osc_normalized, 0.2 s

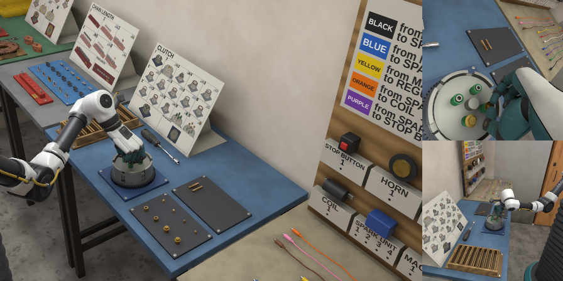R 515 -326 952, 1 7 -100, -6 -100 -7, 0, tips 18 35 106, 19 55 108, 6 45 63, -10 42 57, -22 41 51. Base. Camera -543 -845 1852, 80 20 -57, 28 -96 7

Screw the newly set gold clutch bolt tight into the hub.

[0.006, -0.006, -0.003, 0.000, -0.007, 0.622, 0.90, 0.000, -0.034, 0.006, -0.006, 0.035, 0.007, 0.000, 0.000, 0.000, 0.000, 0.000, 0.000, 0.000, 0.000, 0.000, 0.000, 0.000, 0.000]
